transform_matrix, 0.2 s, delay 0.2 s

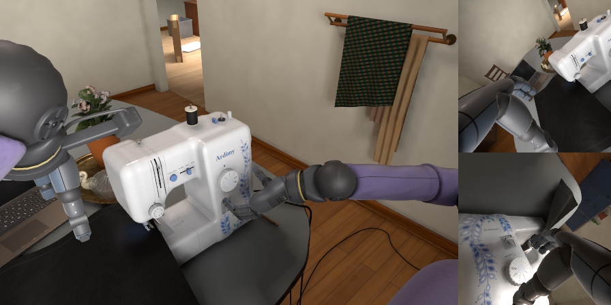R 627 -193 189, 100 -1 -8, -3 86 -50, 80, tips 17 -8 105, 26 88 107, 7 88 107. L 559 145 384, 0 0 -100, -100 0 0, 83, tips 17 11 104, 26 -92 107, 7 -92 107. Camera 204 178 643, 66 -52 -54, -64 -77 -3
right matrix: -0.077 -0.034 0.996 0.627 -0.506 0.863 -0.009 -0.193 -0.859 -0.505 -0.083 0.189; gripper: 0.080; thumb: 0.017 -0.008 0.105; index: 0.026 0.088 0.107; middle: 0.007 0.088 0.107
left matrix: 0.001 -1.000 -0.002 0.559 -1.000 -0.001 0.001 0.145 -0.001 0.002 -1.000 0.384; gripper: 0.083; thumb: 0.017 0.011 0.104; index: 0.026 -0.092 0.107; middle: 0.007 -0.092 0.107

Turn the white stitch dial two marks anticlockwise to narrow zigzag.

right matrix: -0.073 -0.042 0.996 0.660 -0.505 0.863 0.000 -0.191 -0.860 -0.503 -0.084 0.186; gripper: 0.061; thumb: 0.017 0.003 0.106; index: 0.026 0.080 0.107; middle: 0.007 0.083 0.107
left matrix: 0.002 -1.000 -0.001 0.559 -1.000 -0.002 0.000 0.145 0.000 0.001 -1.000 0.385
